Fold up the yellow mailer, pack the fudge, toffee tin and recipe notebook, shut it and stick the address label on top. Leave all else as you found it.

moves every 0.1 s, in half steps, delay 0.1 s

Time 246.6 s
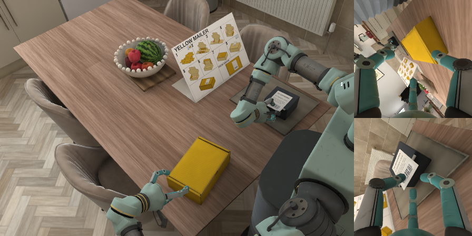C549 R580761484562553558461585464036t500474647i523513647m478513647e581682485 L474741381558554561463584460088t500552646i545475646m455474646e479707286

R522498521t500505500i495497500m505497500
R516498514t500505500i495497500m505497500
Rt500505500i495497500m505497500
Rt500505500i495497500m505497500
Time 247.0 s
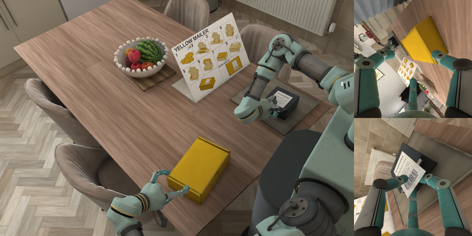C549 R584761488562553558461585464024t500480647i517510647m483510647e585681487 L474741381558554561463584460088t500552646i545475646m455474646e479707286

Rt500505500i495497500m505497500
Rt500505500i495497500m505497500
Rt500505500i495497500m505497500
Rt500505500i494497500m505497500
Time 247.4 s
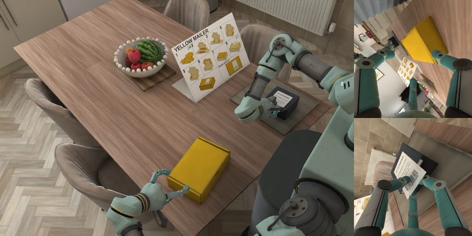C549 R584761488562553558461585464011t500486647i512507647m489507647e585681488 L474741381558554561463584460088t500552646i545475646m455474646e479707286

Rt500505500i494497499m506497499
Rt500502499i498498499m502499499
Rt500505497i494496496m506496496
Rt500508495i490494493m510494493
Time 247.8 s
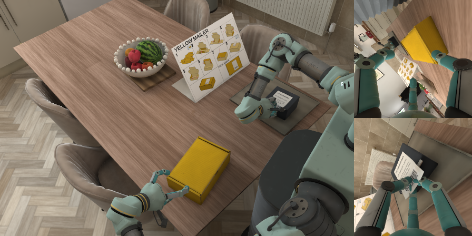C549 R584761488562553558461585464003t500489648i507505648m493505648e585681487 L474741381558554561463584460088t500552646i545475646m455474646e479707286

Rt500507496i492495495m508495495
Rt500506497i493496496m507496496
Ri494497496m506497496
hold
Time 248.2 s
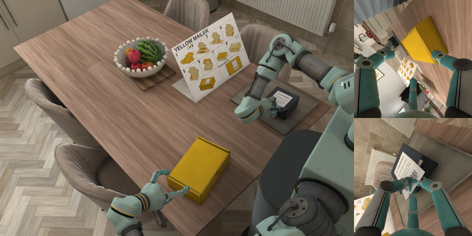C549 R584761488562553558461585464001t500489647i506503646m494504646e585681488 L474741381558554561463584460088t500552646i545475646m455474646e479707286

R502498500
R502488500
R504476501
R505462503
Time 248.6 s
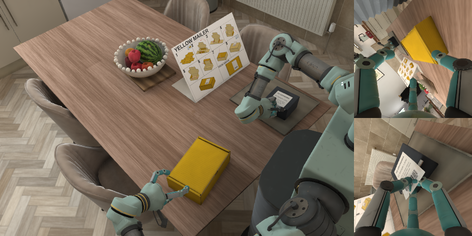C549 R584761488562553558461585464001t500489646i506504646m494504646e585681488 L474741381558554561463584460088t500552646i545475646m455474646e479707286

R507450505m506494496
R507438505t500504498i493494496m506491496
R509432507i492495495m508494495
R512424510t500506497i491494495m509493495
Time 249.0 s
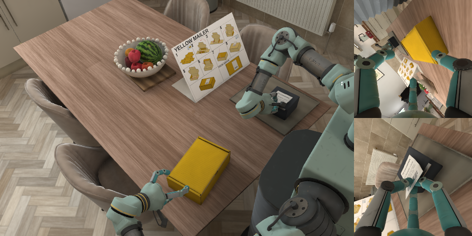C549 R585754489562553558461585464000t500492645i506504646m494505646e587674489 L474741381558554561463584460088t500552646i545475646m455474646e479707286

R512416510t500507497i490494494m510493494
R502412500498494498500t500508496i489494493m511492493
R486414486496484499500t500509495i488493492m512492492
R464436467489468498500i487493492
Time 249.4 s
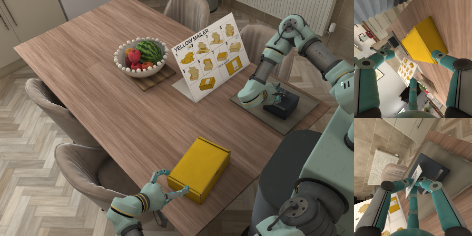C549 R586740490562553558461585463000t500491646i506503646m494504646e591662489 L474741381558554561463584460088t500552646i545475646m455474646e479707286

R446460452488456498500
R432480440484444499500m512492492
R423486435482438499500
R421488434482436499500
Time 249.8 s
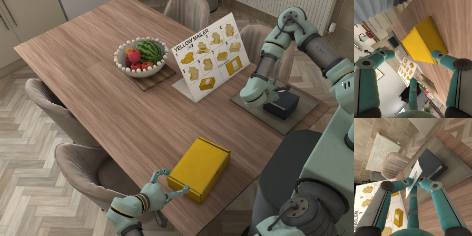C549 R577732483547557567473582450000t500492645i506503646m494504646e586654485 L474741381558554561463584460088t500552646i545475646m455474646e479707286

R421488434479436497500
R421488434479436497500
R421488434480436499500
R416488430480434499500
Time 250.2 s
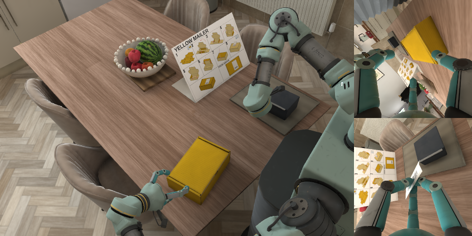C549 R562730472521565573497575434000t500492645i506503646m494504646e577650478 L474741381558554561463584460088t500552646i545475646m455474646e479707286

R412488429480434499500
R403490424482436499500
R398494421482438499500
R392496418482444499500
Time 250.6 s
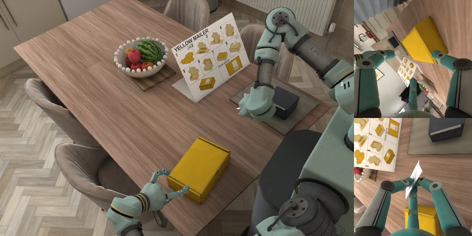C549 R546729459493573568525567430000t500492645i506503646m494504646e572647473 L474741381558554561463584460088t500552646i545475646m455474646e479707286

R390498416484448499500
R387500414486454500500
R387502414488458500500
R387504414488462500500
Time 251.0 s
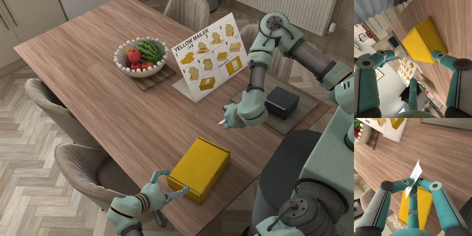C549 R526729444474580555548560436000t500492645i506503646m494504646e565648468 L474741381558554561463584460088t500552646i545475646m455474646e479707286

R388504416488462500500
R388504416488462500500
R395504421488464502500
R427502445490476502500
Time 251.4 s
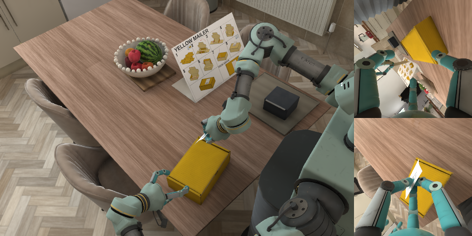C549 R505730428464583542562555444000t500492645i506503646m494504646e556653461 L474741381558554561463584460088t500552646i545475646m455474646e479707286

R465500473
R493498493498496502500
hold
hold
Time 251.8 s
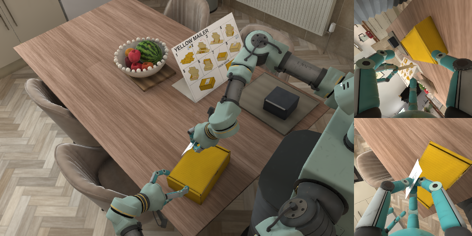C549 R495730421460585535568553449000t500492645i506503646m494504646e552656457 L474741381558554561463584460088t500552646i545475646m455474646e479707286

R504514501
R504532499
R506546499
R508548497
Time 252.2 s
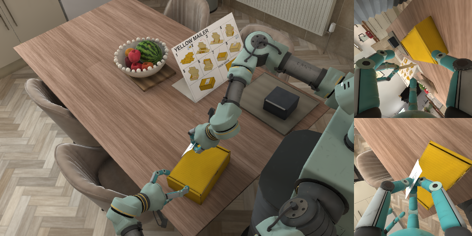C549 R495733421459585535568553450000t500492645i506503646m494504646e552657457 L474741381558554561463584460088t500552646i545475646m455474646e479707286

R515542492
R522536486
R527530482
R529530481
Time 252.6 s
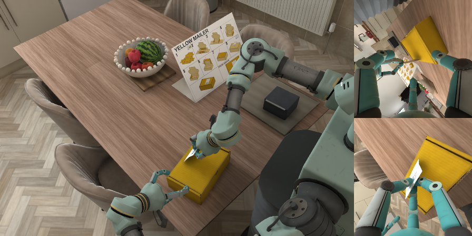C549 R497741420459585535568553449000t500492645i506503646m494504646e550663457 L474741381558554561463584460088t500552646i545475646m455474646e479707286

R530530483
R528532483
R526534486
R522534486
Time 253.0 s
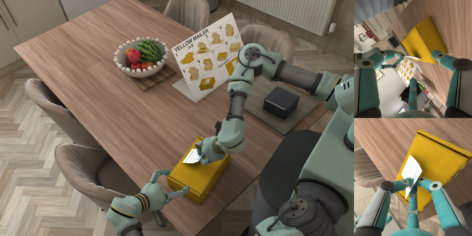C549 R502747416459585535568553449000t500492645i506503646m494504646e549667455 L474741381558554561463584460088t500552646i545475646m455474646e479707286

R520536487
R519534489
R517532491
R513524494
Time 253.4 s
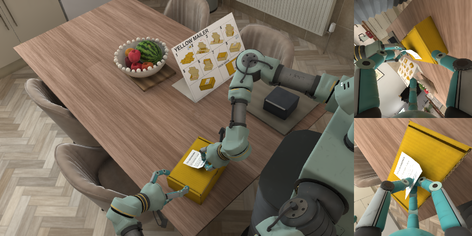C549 R505753414459585535568553449000t500492645i506503646m494504646e547671453 L474741381558554561463584460088t500552646i545475646m455474646e479707286

R510514496
hold
R504500499
hold
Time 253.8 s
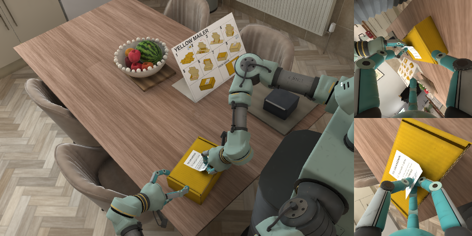C549 R506757413459584535568553449000t500492645i506503646m494504646e547674453 L474741381558554561463584460088t500552646i545475646m455474646e479707286

hold
hold
hold
R504496499
hold
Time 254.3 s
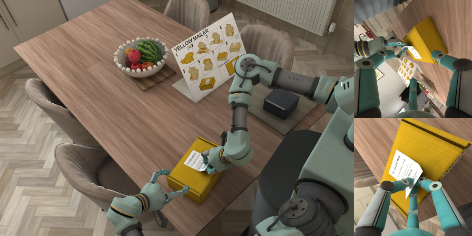C549 R506757413459585535568553449000t500492645i506503646m494504646e547674453 L474741381558554561463584460088t500552646i545475646m455474646e479707286

hold
Rt500505498i494496496m506496496
Rt500501500i499500500m501500500
Rt500498500i501501500m499501500
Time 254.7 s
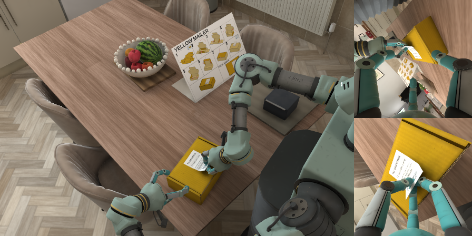C549 R506757413459585535568553449000t500491646i506503646m494504646e547674453 L474741381558554561463584460088t500552646i545475646m455474646e479707286

Rt500497500i502501500m498501500
Rt500496499i504502499m497501499
Rt500492500i509505500m492504500
Rt500484500i519511500m485508500
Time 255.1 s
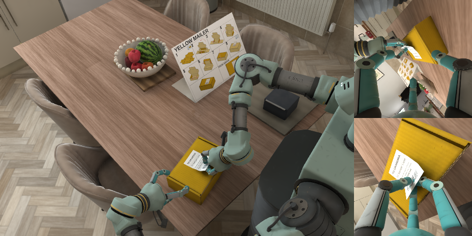C549 R506757413459585534568553450005t500488645i507504645m492506646e547674453 L474741381558554561463584460088t500552646i545475646m455474646e479707286

Rt500486501i522512501m486507501
Ri520511500m490505500
Ri515508500
hold
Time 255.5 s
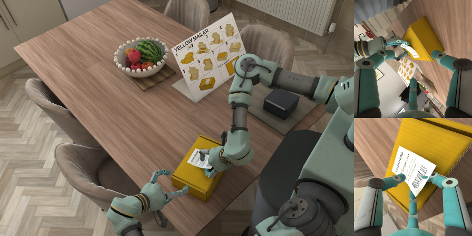C549 R506757413459585535568553449041t500473646i527516645m478513646e547674453 L474741381558554561463584460088t500552646i545475646m455474646e479707286

Ri505502501
Ri501500501
Ri493496501
Ri491495501
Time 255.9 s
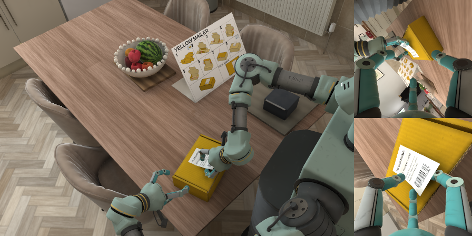C549 R506757413459585535568553449046t500472646i533519646m476514646e547674453 L474741381558554561463584460088t500552646i545475646m455474646e479707286

hold
hold
Ri498499500
hold
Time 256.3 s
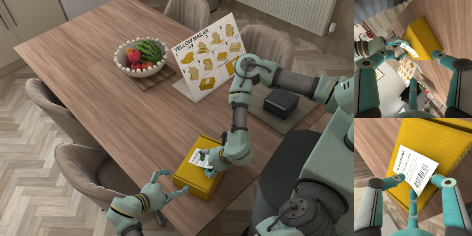C549 R506757413459585535568553449040t500472646i525515647m476514646e547674453 L474741381558554561463584460088t500552646i545475646m455474646e479707286

hold
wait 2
R504496499497500496500
R508494497495500493500
R513490494490500485500
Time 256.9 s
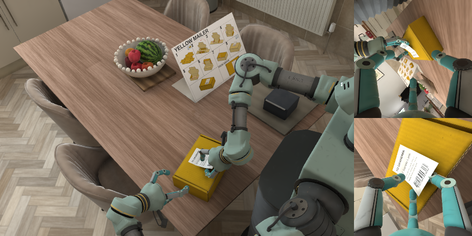C549 R506757413460585534568552449040t500472646i525514647m476514646e547674453 L474741381558554561463584460088t500552646i545475646m455474646e479707286

R520486489484500476500
R528480483479500469500
R533476481477500467500
R520470489474500464500
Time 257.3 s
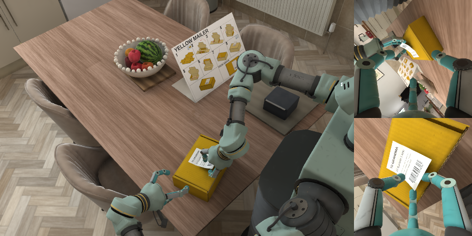C549 R510755411473593526575537445040t500472646i525514647m476514646e549674456 L474741381558554561463584460088t500552646i545475646m455474646e479707286

R495460507471500460500
R461464533470498462500
R430486556472494474500
R419516565477494485500
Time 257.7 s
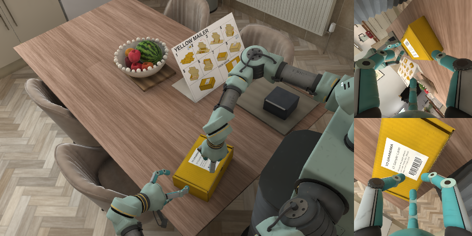C549 R508749412495599510581510442040t500472646i525514647m476514646e552673461 L474741381558554561463584460088t500552646i545475646m455474646e479707286

R425540562485494494500
R448548545491496497500
R473546524
R493532509
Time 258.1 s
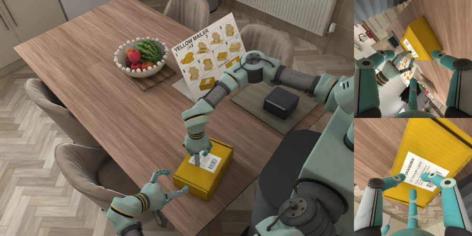C549 R496756422501600500583500444040t500472646i525514647m476514646e552679461 L474741381558554561463584460088t500552646i545475646m455474646e479707286

R500516502
hold
hold
hold
hold
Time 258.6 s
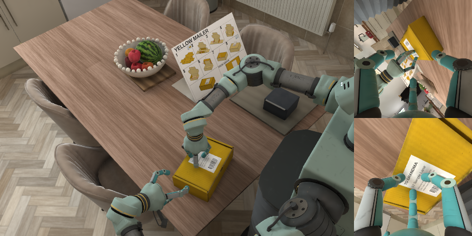C549 R495759422500600500583500444039t500473646i525514647m476514646e552682460 L474741381558554561463584460088t500552646i545475646m455474646e479707286

R515492506498494500500
R524488510498490500500t500499501
R526494512498490500500
R517504507500492500500
R511508502
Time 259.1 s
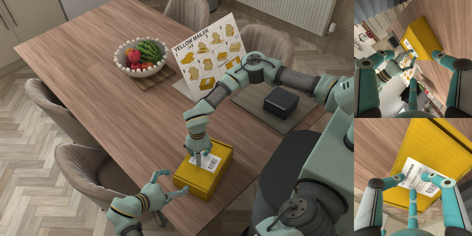C549 R498758424500600500585500447040t500472647i525514647m476514646e554681463 L474741381558554561463584460088t500552646i545475646m455474646e479707286

Rt500500499
hold
hold
Rt500501500
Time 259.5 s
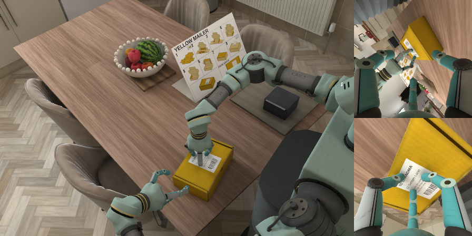C549 R499759424500600500586500449040t500471646i525514647m476514646e554681463 L474741381558554561463584460088t500552646i545475646m455474646e479707286

hold
hold
R504502499
hold
Rt500501501
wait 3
R508508501500502502500
R510512500503502504500
hold
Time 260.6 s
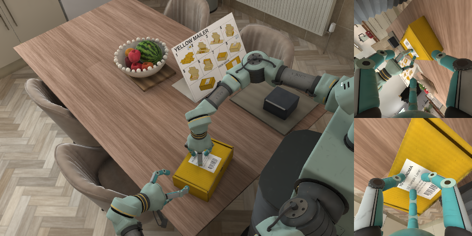C549 R499759424498600501586502449039t500473647i525514647m476514646e555681464 L474741381558554561463584460088t500552646i545475646m455474646e479707286

R510508500
R508498501
R510490500500500498500
R527488490t500500499
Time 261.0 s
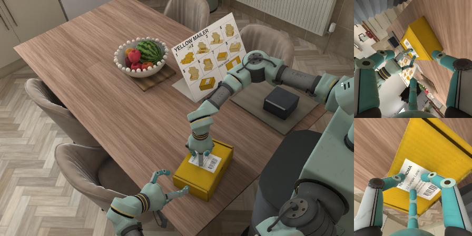C549 R499759424497600502586504449039t500472647i524514646m476514646e555681464 L474741381558554561463584460088t500552646i545475646m455474646e479707286

R541492477
R539506478
R522518486
hold
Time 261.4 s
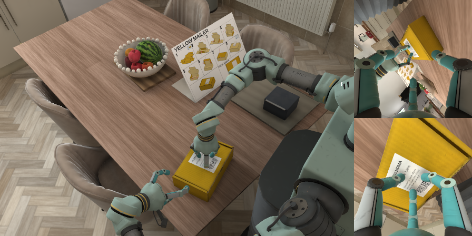C549 R505759421497600502586503449039t500472646i525514647m476514646e556680466 L474741381558554561463584460088t500552646i545475646m455474646e479707286

hold
R502498502
R506488499t500503499i495498499m504498499
R522488488t500506499i492496498m507496498
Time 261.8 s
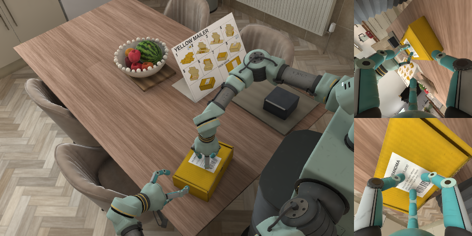C549 R505760421498600502586503449039t500472646i525514646m477513646e556681465 L474741381558554561463584460088t500552646i545475646m455474646e479707286

R539490478
R537506480t500497501i503502501m496502501
R522516488
R508518497
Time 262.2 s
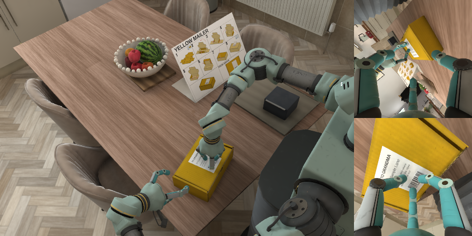C549 R510759418497600502586503448031t500475646i520511645m480511645e557680467 L474741381558554561463584460088t500552646i545475646m455474646e479707286

hold
Rt500498501m497502501
Ri503502502m497502502
Ri504502502m496502502
Rt500497502
Ri505503502m495502502
R504504499t500491502i509505502m491505502
R504476499t500480502i518510502m482510502
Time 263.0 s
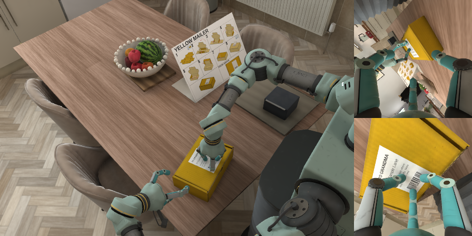C549 R510760418497600502586504448035t500474646i522513646m478513646e557681467 L474741381558554561463584460088t500552646i545475646m455474646e479707286

R507444503t500475501i522513501m478513501
R519418517t500484499i516509500m484509500
R540412534t500498499i503502499m497502499
R561428553t500505499i496498499m504498499
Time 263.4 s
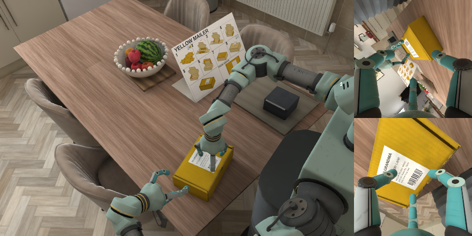C549 R510753419497600502586503448080t500452647i541524647m459524647e558676468 L474741381558554561463584460088t500552646i545475646m455474646e479707286

R575444567498500498500
R583458576t500503500i497498500m503498500
R585460578497500496500
R585462576
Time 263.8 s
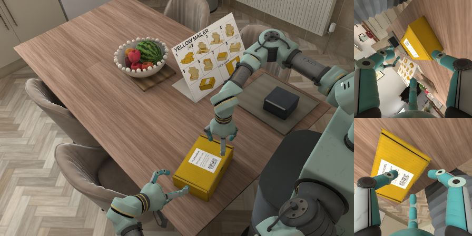C549 R522742429497600501586503448072t500456646i538522646m462522646e571668479 L474741381558554561463584460088t500552646i545475646m455474646e479707286

R585460576499500496500
R585462576
R585462576
R585462576500500498500
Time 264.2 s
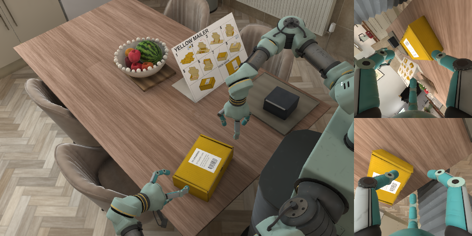C549 R536736443499600500586501449070t500457647i538522647m462522647e589663488 L474741381558554561463584460088t500552646i545475646m455474646e479707286

R580464572497500496500
R557474552
R530486526
hold
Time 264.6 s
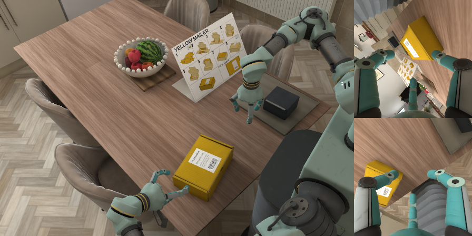C549 R549730455500600499586500448070t500457647i537522647m462522647e608660493 L475741381558554561463584460088t500552646i545475646m455474646e479707286

hold
hold
hold
hold
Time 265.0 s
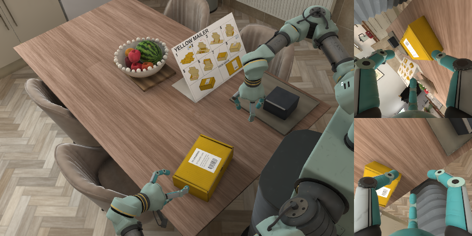C549 R550730456501600499586499449070t500457647i537522647m462522647e609660494 L474741381558554561463584460088t500552646i545475646m455474646e479707286

hold
hold
hold
hold
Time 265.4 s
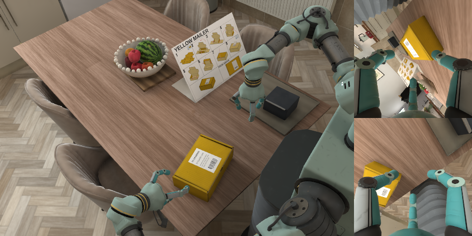C549 R550730456501600499586499449070t500457647i537522647m462522647e609660494 L474741381558554561463584460088t500552646i545475646m455474646e479707286

hold
hold
hold
hold
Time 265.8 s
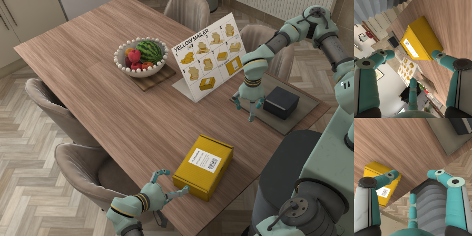C549 R550730456501600499586499449070t500457647i537522647m462522647e609660494 L474741381558554561463584460088t500552646i545475646m455474646e479707286

hold
hold
hold
hold
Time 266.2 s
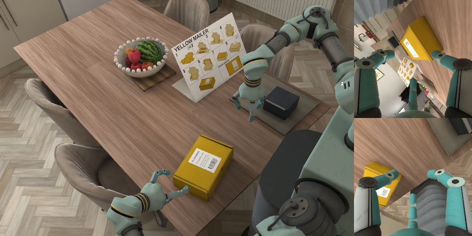C549 R550730456501600499586499449070t500457647i537522647m462522647e609660494 L474741381558554561463584460088t500552646i545475646m455474646e479707286

done
